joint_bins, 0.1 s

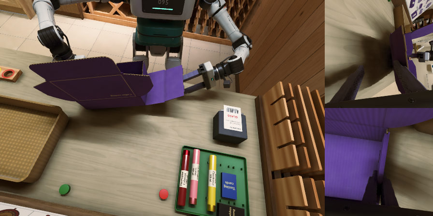R joints 100 63 -93 89 -78 82 28, 524 -338 883, 15 22 -96, -2 -97 -23, 9. L joints 51 44 -39 95 -73 64 38, 532 76 927, 18 -88 -44, -1 -45 89, 76. Torso joints 248. Base. Camera 976 -53 1555, -47 8 -88, 1 100 8

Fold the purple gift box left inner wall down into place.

129 125 127 130 123 130 132 0 130 128 126 130 124 127 131 152 128 128 128 128
